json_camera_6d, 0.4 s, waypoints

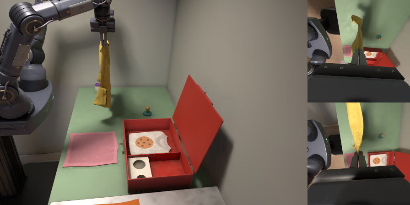R -247 -294 1092, -11 70 71, 98 -2 18, 3. L -293 -427 1316, -2 96 27, 98 -3 18, 2. Base. Camera 815, 7 -86 -51
{"right": {"position": [-0.247, -0.294, 1.092], "rotation": [-0.140, -0.718, 0.681, 0.984, -0.022, 0.178], "gripper": 0.003}, "left": {"position": [-0.293, -0.427, 1.316], "rotation": [-0.184, -0.269, 0.945, 0.983, -0.031, 0.183], "gripper": 0.002}, "base": [0.000, 0.000, 0.000]}

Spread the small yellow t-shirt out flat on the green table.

{"right": {"position": [-0.247, -0.294, 1.092], "rotation": [-0.135, -0.723, 0.677, 0.984, -0.020, 0.175], "gripper": 0.005}, "left": {"position": [-0.293, -0.428, 1.316], "rotation": [-0.178, -0.255, 0.950, 0.984, -0.028, 0.177], "gripper": 0.003}, "base": [0.000, 0.000, 0.000]}
